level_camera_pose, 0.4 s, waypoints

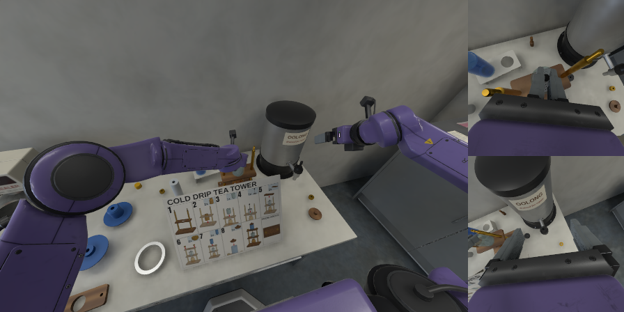R 347 352 444, -2 72 69, 100 1 3, 94. L 19 496 489, 18 71 68, 97 0 -26, 13. Base. Camera 731, 0 70 72, 100 0 0
R587588361498572569600501503094 L505624372518571568597500474013 B500500500

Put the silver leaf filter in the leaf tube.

L505624372518571568597500474028
